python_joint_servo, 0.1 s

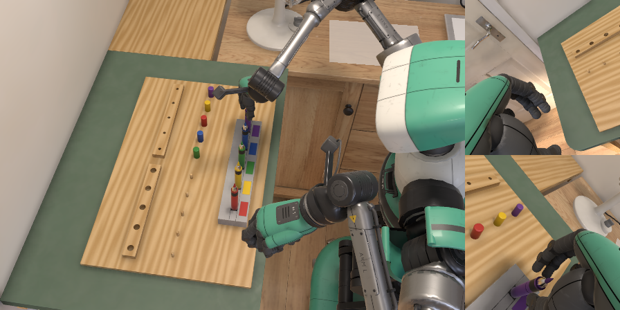R joints 146 38 -122 116 -88 101 -44, 487 -199 116, 0 0 -100, 33 -94 0, 26, tips 15 26 125, 24 67 126, 7 67 126, -10 40 66, -21 39 59. L joints 137 77 -71 132 97 -106 62, 381 249 279, -1 -1 -100, -99 -15 1, 42, tips 15 -18 124, 23 -75 125, 6 -75 125, -10 -40 66, -21 -39 59. Torso joints 150. Base. Camera 387 698 1121, 9 -59 -80, -99 -15 0
right.servo_j([2.541, 0.672, -2.124, 2.016, -1.541, 1.768, -0.769])
right.gripper.move(0.026)
right.move_thumb(0.015, 0.026, 0.125)
right.move_index(0.024, 0.067, 0.126)
right.move_middle(0.007, 0.067, 0.126)
right.move_ring(-0.010, 0.040, 0.066)
right.move_little(-0.021, 0.039, 0.059)
left.servo_j([2.399, 1.338, -1.244, 2.300, 1.695, -1.845, 1.090])
left.gripper.move(0.042)
left.move_thumb(0.015, -0.018, 0.124)
left.move_index(0.023, -0.075, 0.125)
left.move_middle(0.006, -0.075, 0.125)
left.move_ring(-0.010, -0.040, 0.066)
left.move_little(-0.021, -0.039, 0.059)
torso.move(0.150)
base.move(0.000, 0.000, 0.000)

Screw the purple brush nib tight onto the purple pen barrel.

right.servo_j([2.581, 0.862, -2.121, 2.197, -1.756, 1.587, -1.189])
right.move_ring(-0.010, 0.040, 0.065)
left.servo_j([2.399, 1.337, -1.244, 2.299, 1.694, -1.845, 1.091])
left.move_thumb(0.015, -0.017, 0.124)
left.move_little(-0.021, -0.040, 0.059)
